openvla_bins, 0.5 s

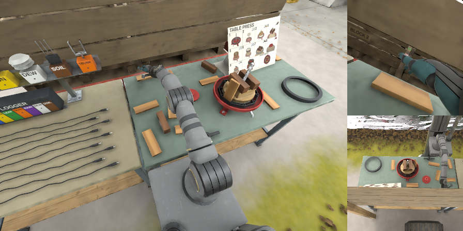R -189 -267 928, -46 34 82, -20 -94 28, 7, tips 58 74 73, 24 90 101, 5 96 107. Base. Camera 638, 0 -57 -82

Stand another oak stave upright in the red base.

134 149 135 120 128 124 22 128 128 128 128 128 128 128 128 128 128 128 128
